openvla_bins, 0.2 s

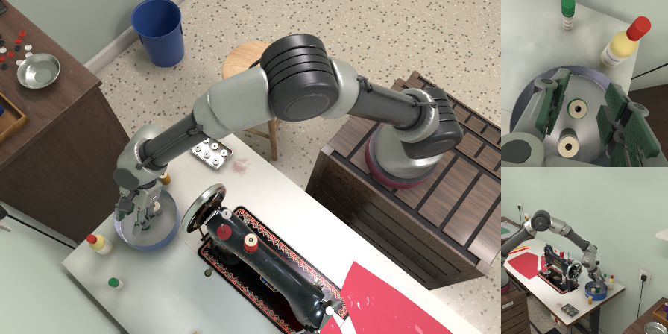R -291 127 1060, -32 69 65, -78 -58 23, 44. Camera 1138, 0 -37 -93

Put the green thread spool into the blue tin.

141 106 113 128 128 128 124
